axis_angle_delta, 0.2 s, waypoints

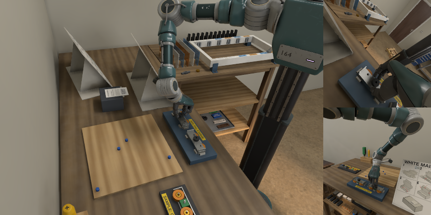R 225 -344 64, -1 1 -100, -97 25 1, 26, tips 15 27 124, 24 68 125, 5 68 125, -10 41 57, -22 41 52. Base. Camera 968 118 754, -63 -49 -60, -64 77 4

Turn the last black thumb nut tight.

position: 0.0 0.1 0.0; rotation: 0.00 0.00 1.00 26.5; gripper: 2.7; thumb: 0.0 0.0 0.0; index: 0.0 0.0 0.0; middle: 0.1 0.0 0.0; ring: 0.0 0.0 0.4; little: 0.0 -0.1 0.3
base: 0.0 0.0 0.0
